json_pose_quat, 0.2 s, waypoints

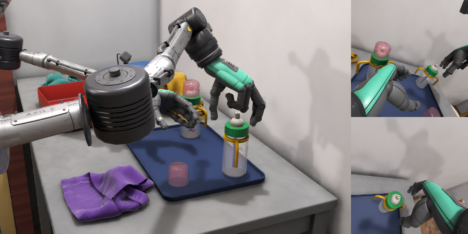R 682 -59 160, 0 0 -100, 80 -60 0, 70, tips 15 4 125, 24 89 126, 7 90 126, -9 40 65, -22 39 59. L 617 92 99, 16 -88 -44, -98 -18 0, 73, tips 15 -2 124, 21 -91 126, 4 -91 125, -12 -91 122, -28 -92 108. Base. Camera 217 -855 530, 35 86 -38, 93 -38 1
{"right": {"position": [0.682, -0.059, 0.160], "rotation": [0.002, -0.893, -0.449, 0.001], "gripper": 0.070, "thumb": [0.015, 0.004, 0.125], "index": [0.024, 0.089, 0.126], "middle": [0.007, 0.090, 0.126], "ring": [-0.009, 0.040, 0.065], "little": [-0.022, 0.039, 0.059]}, "left": {"position": [0.617, 0.092, 0.099], "rotation": [0.339, 0.650, -0.545, 0.408], "gripper": 0.073, "thumb": [0.015, -0.002, 0.124], "index": [0.021, -0.091, 0.126], "middle": [0.004, -0.091, 0.125], "ring": [-0.012, -0.091, 0.122], "little": [-0.028, -0.092, 0.108]}, "base": [0.000, 0.000, 0.000]}

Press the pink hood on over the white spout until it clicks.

{"right": {"position": [0.642, -0.084, 0.141], "rotation": [0.002, -0.865, -0.502, 0.001], "middle": [0.007, 0.089, 0.126], "ring": [-0.010, 0.040, 0.066], "little": [-0.021, 0.039, 0.059]}, "left": {"position": [0.617, 0.090, 0.098], "rotation": [0.339, 0.650, -0.545, 0.407], "gripper": 0.074}}
